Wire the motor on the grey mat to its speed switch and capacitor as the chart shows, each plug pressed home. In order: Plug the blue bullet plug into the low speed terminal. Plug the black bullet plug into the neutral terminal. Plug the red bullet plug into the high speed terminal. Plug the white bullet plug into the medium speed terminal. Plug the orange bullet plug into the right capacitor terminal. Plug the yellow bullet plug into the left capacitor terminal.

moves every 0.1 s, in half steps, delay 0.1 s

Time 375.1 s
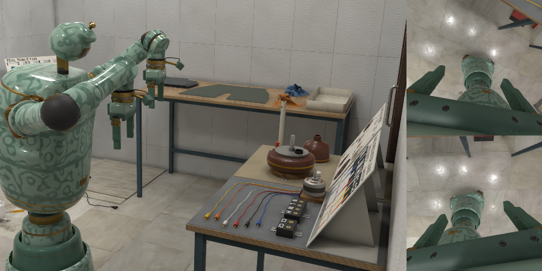C516 R440611602500600500484500401110e413570536 L457597676500600500484500401110e445549748

hold
B501499500
B503498500
R500500500 B505496500
L500500500 B508494500
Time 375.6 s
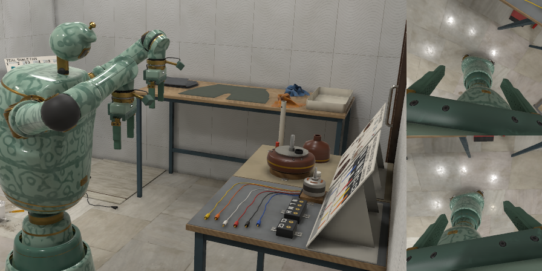C516 R441611601500600500484500401110e414570536 L458597676500600500484500401110e445549747

B511492500
B513490500
B516488500
B519486500
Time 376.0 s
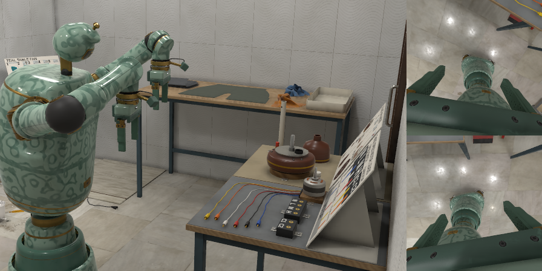C516 R445611596500600500484500401110e418570532 L462597671500600500484500401110e449549743

B520485499
B522484499
B523483500
B524482500
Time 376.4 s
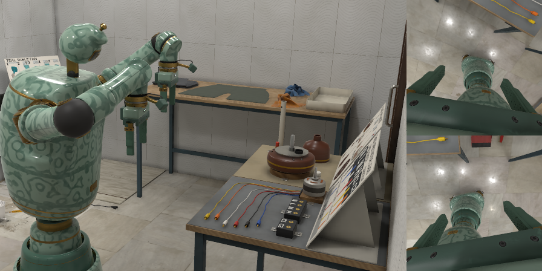C516 R453611588500600500484500401110e425570524 L470597663500600500483500401110e457549736

B526481500
B527480500
B526480500
R498498500 B526480500
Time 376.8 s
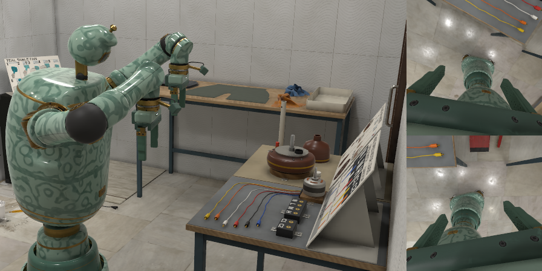C516 R463611578500600500484500401110e435570514 L480597653500600500483500401110e466549726

L498498500 B526481499
B526481499
B525482500
B525482500
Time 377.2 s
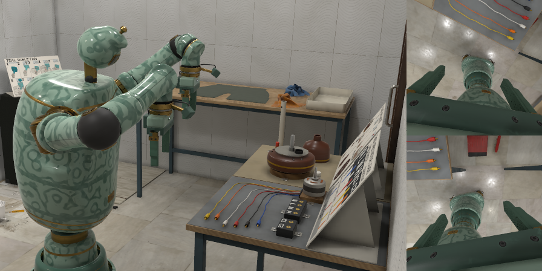C516 R472611568500600500483500401110e444570504 L490597643500600500483500401110e476549715

B522483500
B520484500
B519486500
B517488500
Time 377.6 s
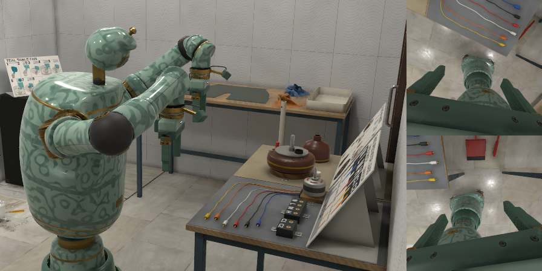C516 R480611559500600500483500401110e453570495 L498597634500600500483500401110e485549706

B515489500
B512491499
B509493499
B506495500
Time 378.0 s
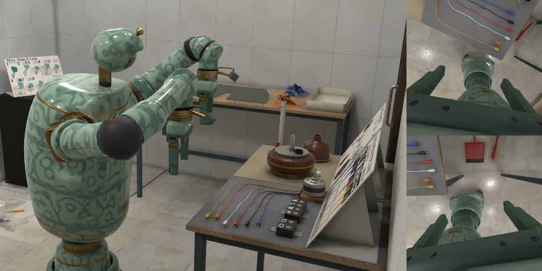C516 R486611554500600500483500401110e458570489 L503597628500600500483500401110e491549700

B504497500
hold
hold
hold
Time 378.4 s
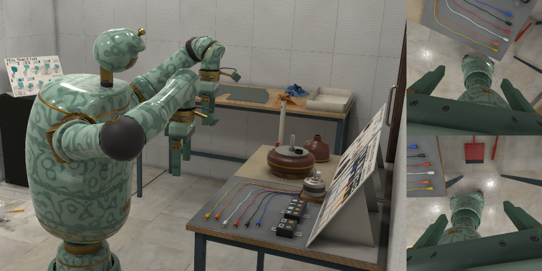C516 R487611552500600500483500401110e460570487 L505597627500600500483500401110e492549699

L521508481493480512490
L546520459485458525482
L557536448482446529500
L557548448480444529492
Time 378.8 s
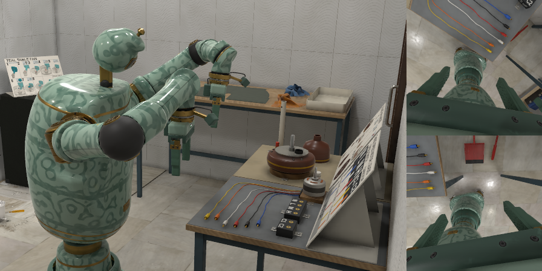C516 R487611552500600500483500401110e460570488 L511600622489599493503493400092e495551696

L557560448478442531500
L559570448478442531492
L561580446478442531500e537578490
L563588446478442531492e537602490
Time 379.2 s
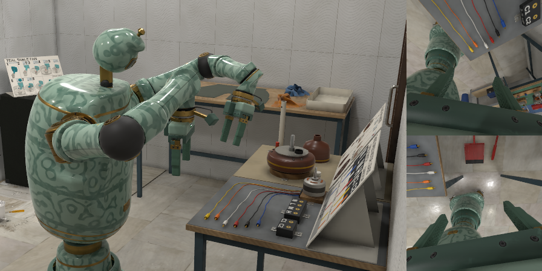C516 R487610553500600500483500401110e460570488 L523614610474592470547485413076e503562692

L561592448478444529500e532614492
L561596450478442529492e521608491
L559598452480442531500e513606487
L557596454480444529500e505604486
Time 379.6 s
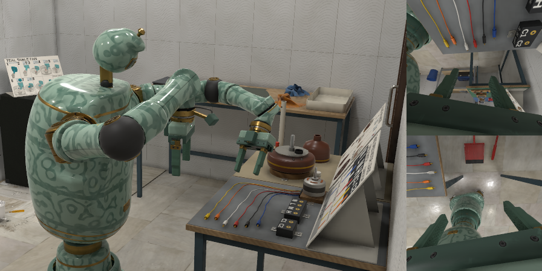C516 R487611553500600500483500401110e460570488 L536634599471579445581490442060e510584689

L548586461483452523500
L538570470487464517500
L521540483493480508500
L508514496496492502500
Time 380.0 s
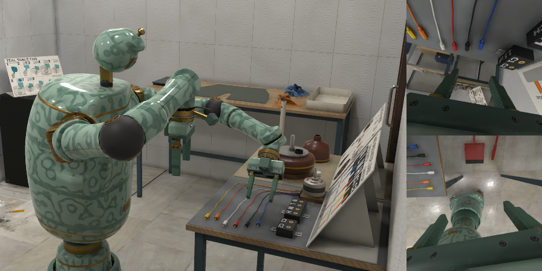C516 R487611552500600500483500401110e460570488 L546651591478568430595500470060e511602685

hold
hold
hold
hold
L500498498
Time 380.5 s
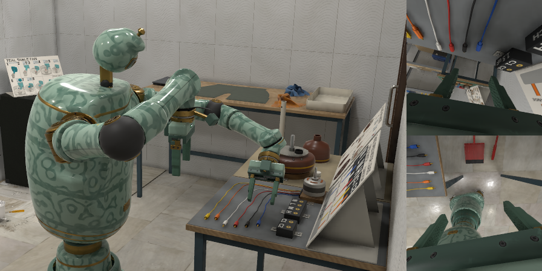C516 R487611552500600500483500401110e460570488 L546652591479567429596500472060e510604685

L500496498
hold
L498498500
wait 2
L498532498500500500461
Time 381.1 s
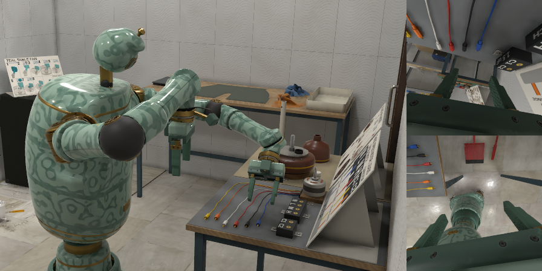C516 R487611552500600500483500401110e460570488 L546651591479567429596500472060e510604684

L496562496500498500500
L496566496
L498550500
L498528500
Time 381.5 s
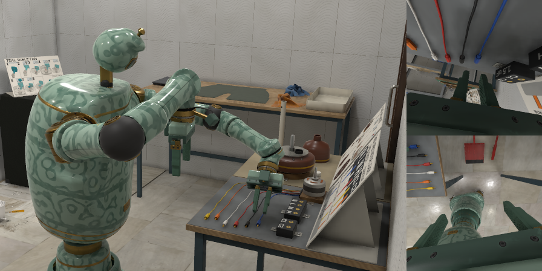C516 R487611552500600500483500401110e460570488 L546661590479567428596500472021e510609683

L498508500
hold
hold
L498506500
L500512500502500498500
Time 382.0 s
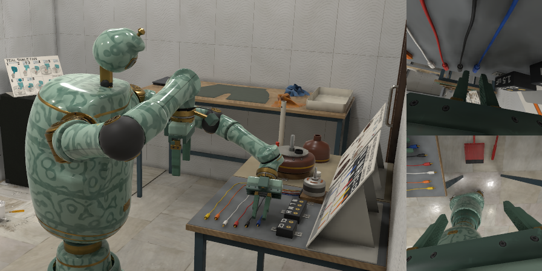C516 R487611552500600500483500401110e460570488 L546665590479567428596500473021e509612682

L500514500
L498512500
hold
hold
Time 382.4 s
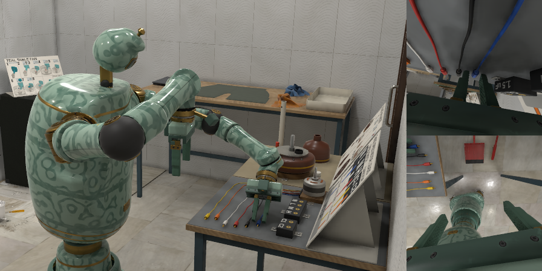C516 R487611552500600500483500401110e460570488 L546668590480567429596500472021e509613681

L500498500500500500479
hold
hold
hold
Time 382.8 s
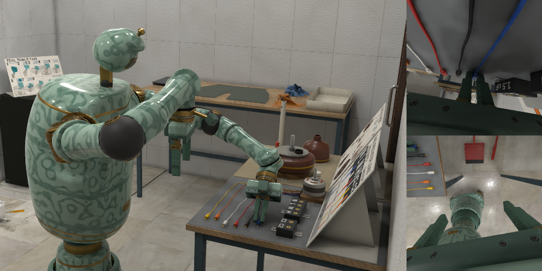C516 R487611552500600500483500401110e460570488 L546668590480567429596500472010e509613681

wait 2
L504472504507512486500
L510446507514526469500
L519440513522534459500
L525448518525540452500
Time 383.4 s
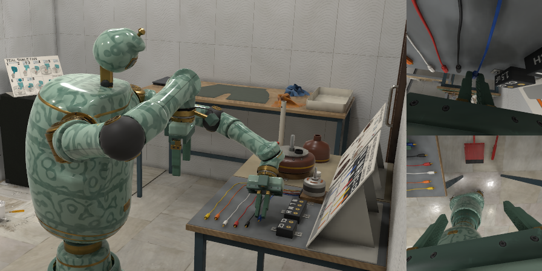C516 R487611552500600500483500401110e460570488 L547663591482573434593491464010e510608681

L534454526527542450500
L540460530525540450500
L544468531525540450500e504454494
L544474533525540450500
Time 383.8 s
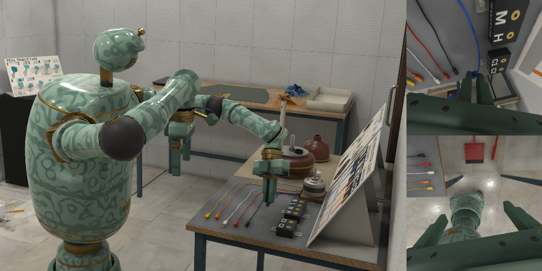C516 R487611552500600500483500401110e460570488 L554653596494588453570470435010e512596679

L548478535525542450500
L548484537525540450500
L548490537525540448500
L546496535525540448500
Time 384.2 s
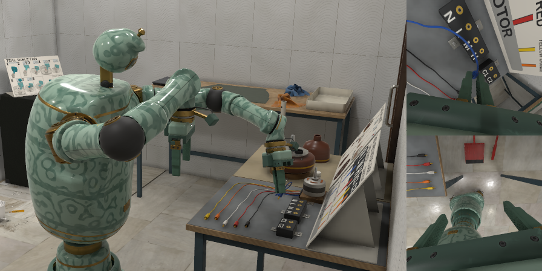C516 R487611552500600500483500401110e460570488 L565648604517593468532465412010e512590679

L544502533525540448500
L542508529525540450500
L538514526525542450500
L529520520525540450500
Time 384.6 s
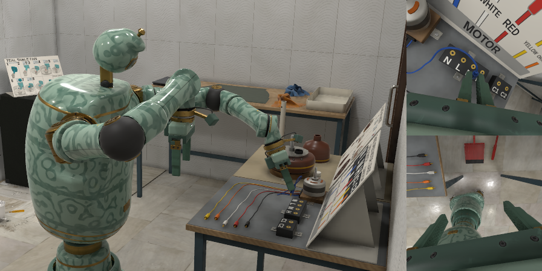C516 R487611552500600500483500401110e460570488 L575649611543587476492477403010e511591684

L523526513520532459500
L516530507512522473500
L508520504505510486500
hold
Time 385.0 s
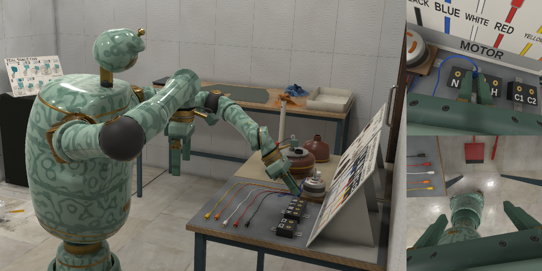C516 R487611552500600500483500401110e460570487 L580654614561575475464498407010e510596688

L498498500500500500500
Le502492496
L500500500
hold
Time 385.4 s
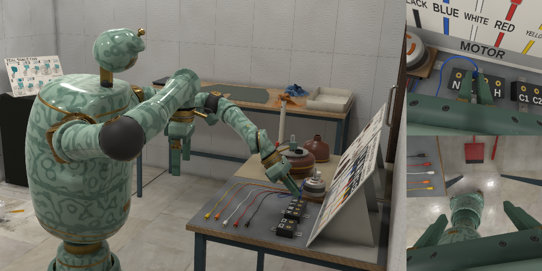C516 R487610552500600500483500401110e460570488 L581655614563574475463500407010e510597689

hold
L500502500
L502506500
L502508500
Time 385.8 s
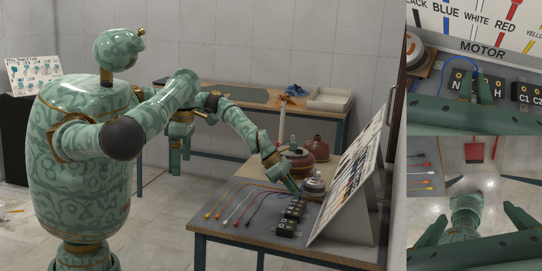C516 R487611552500600500483500401110e460570488 L581655614562574475463500407010e510597688

L500508500
L500510500
L500510500
L500512502
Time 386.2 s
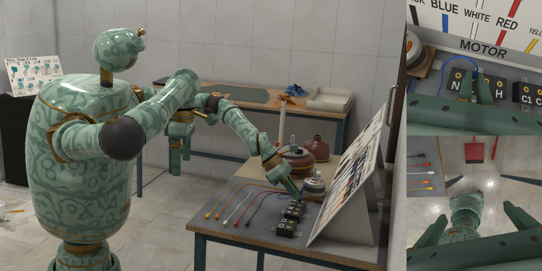C516 R487611552500600500483500401110e460570488 L581658613562574475463499407010e510598688

L498512502
L498514500
L500516500
L500518500
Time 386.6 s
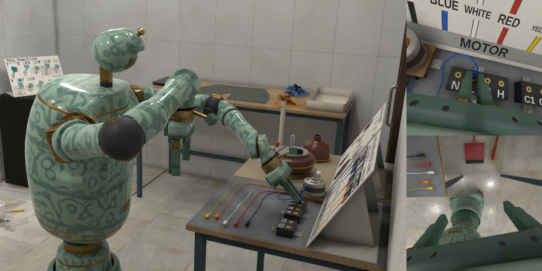C516 R487610552500600500483500401110e460570488 L581659613563573475463499407010e510599688

L500520502
L500524502
hold
hold
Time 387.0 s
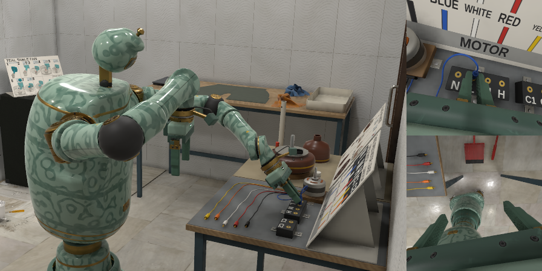C516 R486610552500600500483500401110e460570488 L581660613564573474463499407010e510600688

L500512500
L500504500
L500498500
hold
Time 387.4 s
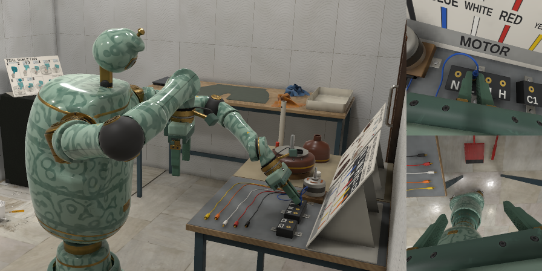C516 R487611552500600500483500401110e460570487 L581661613563573474463499407010e510600687

L498496500
hold
hold
L498496500500500500511
hold
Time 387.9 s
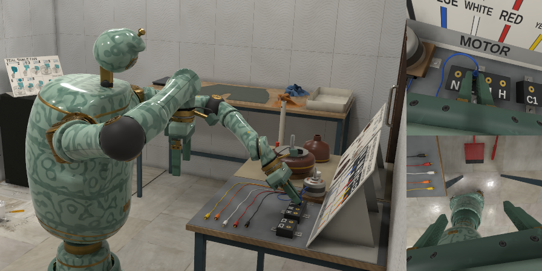C516 R487611552500600500483500401110e460570488 L581661613562574475463500407010e510600687

hold
L486492503500498502500
L466478506498496504500
L452468503491484519500
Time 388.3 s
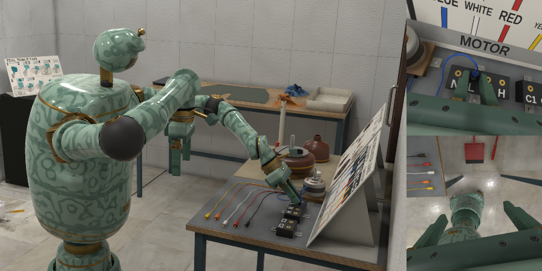C516 R487611552500600500483500401110e460570488 L580660614562574475464499407021e510599688

L443468493480470539500e502462502
L439474484475460552500
L436478474475456556500
L436484468475456556500
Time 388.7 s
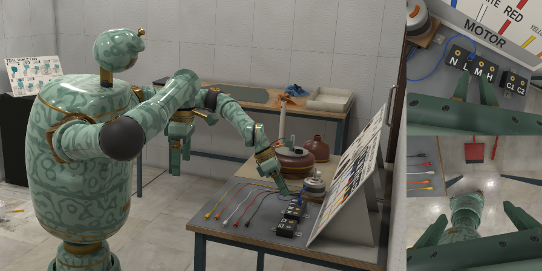C516 R487611552500600500483500401110e460570488 L569654613548585476485481403021e510593690

L436488462473456556500
L437494458473458556500
L441500454473458558500
L443506451473456558500
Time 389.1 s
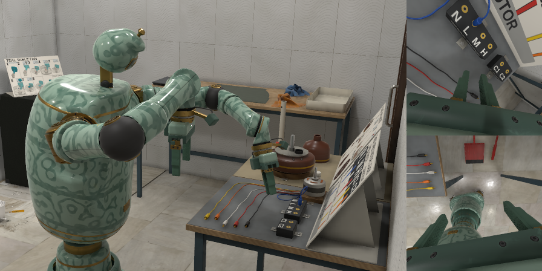C516 R487611552500600500483500401110e460570488 L555651605520593470527466410021e511590686

L447512453473456556500
L451518457473456556500
L458522461473458556500
L464528464473458554500
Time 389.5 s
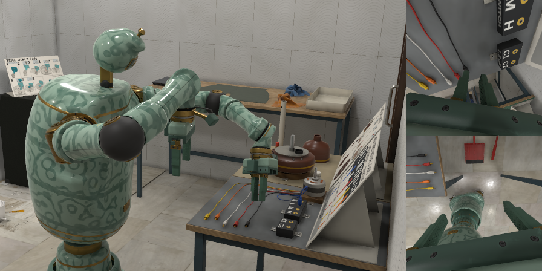C516 R487611552500600500483500401110e460570488 L544654595493589454568471433021e512596683

L470536470473456554500
L479540479477462548500
L487542487482472535500
L494530492489484519500
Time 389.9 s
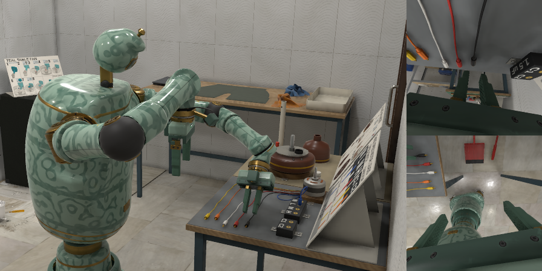C516 R487611552500600500483500401110e460570488 L537661589478572434592493462021e510607684

L496514498496494508500
hold
hold
L500500500500500498500
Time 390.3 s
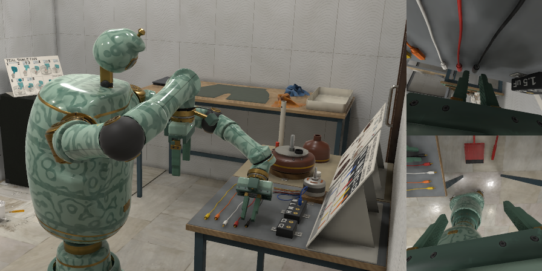C516 R487610552500600500483500401110e460570488 L537665588476567430595500469021e509612685

L498504500
L498510500
L498512500
L500512500498500500500
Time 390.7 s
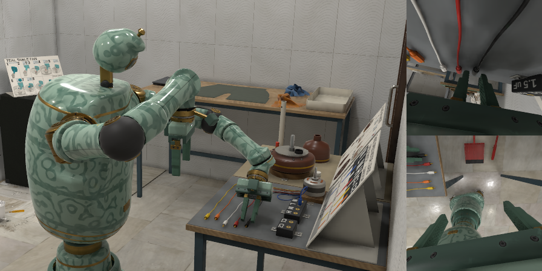C516 R487611552500600500483500401110e460570488 L537667588477567430595500469021e508613685

hold
hold
hold
L498500500500500500479
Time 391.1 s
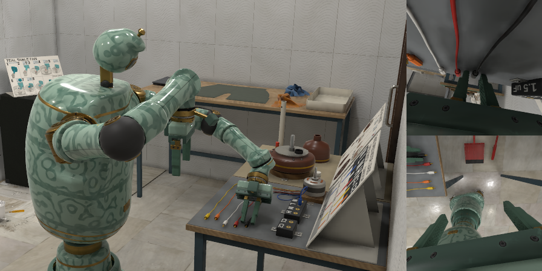C516 R487611552500600500483500401110e460570488 L537668588477567429595500469021e508614684

hold
hold
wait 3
L506472504507512484500
L515446509516524469500
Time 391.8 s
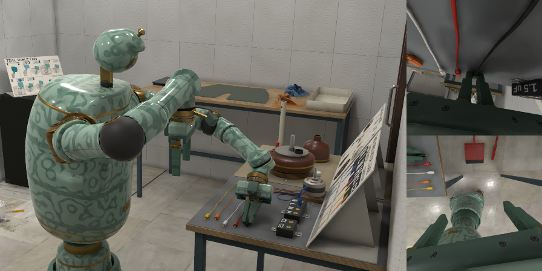C516 R487611552500600500483500401110e460570488 L537668588477567429595500469010e508614684

L525438518521534457500e517426487
L534448526523540452500
L544456533525540450500
L553464541525540450500
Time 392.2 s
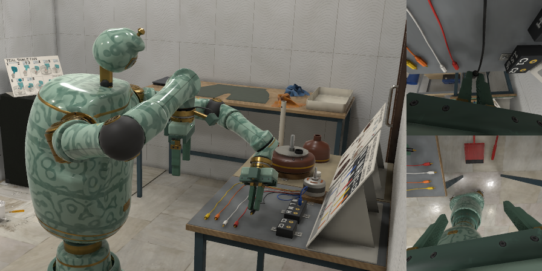C516 R487610552500600500483500401110e460570488 L542657591484581444581479446010e511601682

L561468544525540448500
L563474546525540448500
L565480550525540450500
L567486552525540450500
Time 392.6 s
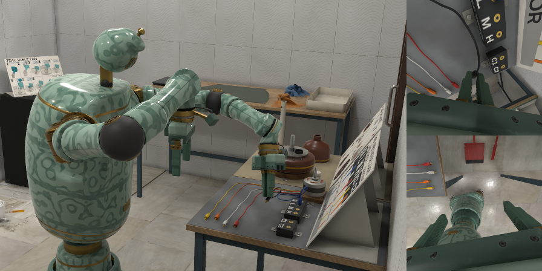C516 R487611552500600500483500401110e460570488 L555650601504593462549465420010e512593682

L567492552525540448500
L565498548523540449500
L561504544523538449500
L557510543525540448500
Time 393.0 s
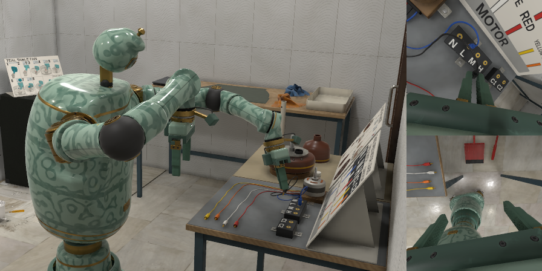C516 R487611552500600500483500401110e460570488 L570648612529592474510470405010e511592685

L548516537525540448500e492514531
L540522530523538450500
L529528518518530461500
L521532511512522473500
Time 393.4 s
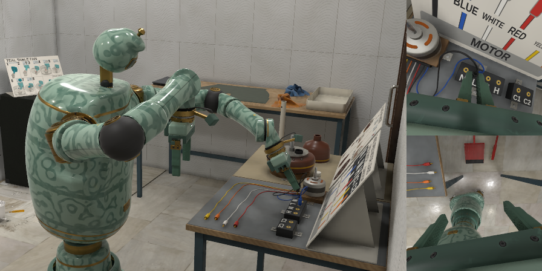C516 R487611552500600500483500401110e460570487 L581652619555581478473491404010e509595691

L510520505505512486500
L502508502
hold
L498500500
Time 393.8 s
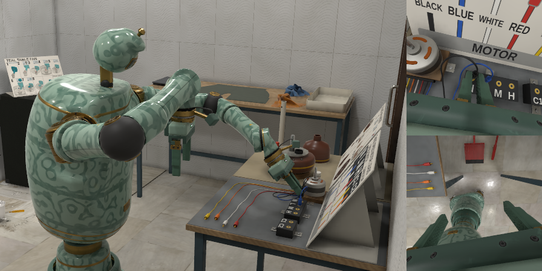C516 R487611552500600500483500401110e460570488 L584656621562574476463501407010e509599693

hold
hold
hold
L500500502
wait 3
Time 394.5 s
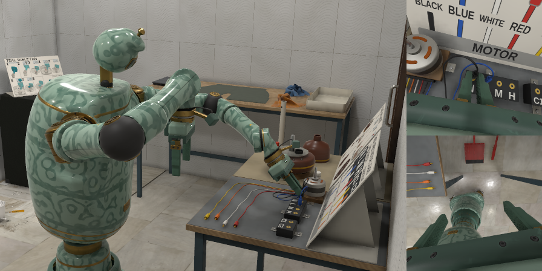C516 R487611552500600500483500401110e460570488 L584656621562574476463501407010e509599693

L498500500
L498502500
L498506500
L498508500
L498510500
